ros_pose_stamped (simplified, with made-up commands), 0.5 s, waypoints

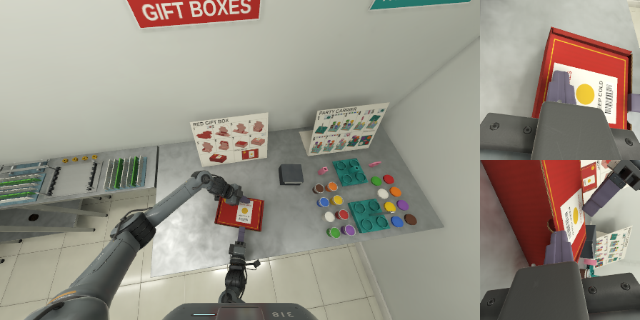R 230 -12 940, 92 -14 -37, 36 -6 93, 0. L 367 -38 956, -20 -69 -69, -98 15 13, 0. Base. Head 0 66. Camera 220 -1 1808, 41 0 -91, 0 -100 0
right_pose: {position: {x: 0.2300, y: -0.0116, z: 0.9399}, orientation: {x: 0.629, y: 0.537, z: 0.367, w: 0.426}}
right_gripper: {position: 0.0000}
left_pose: {position: {x: 0.3667, y: -0.0376, z: 0.9563}, orientation: {x: 0.619, y: -0.682, z: 0.205, w: 0.333}}
left_gripper: {position: 0.0000}
base: {forward: 0.0000, left: 0.0000, turn_left: 0.000}
head: {pan: -0.001, tilt: 1.151}

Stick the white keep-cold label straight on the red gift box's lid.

right_pose: {position: {x: 0.2283, y: -0.0103, z: 0.9407}, orientation: {x: 0.629, y: 0.537, z: 0.367, w: 0.426}}
right_gripper: {position: 0.0050}
left_pose: {position: {x: 0.3644, y: -0.0359, z: 0.9557}, orientation: {x: 0.619, y: -0.682, z: 0.205, w: 0.333}}
left_gripper: {position: 0.0003}
base: {forward: 0.0000, left: 0.0001, turn_left: 0.000}
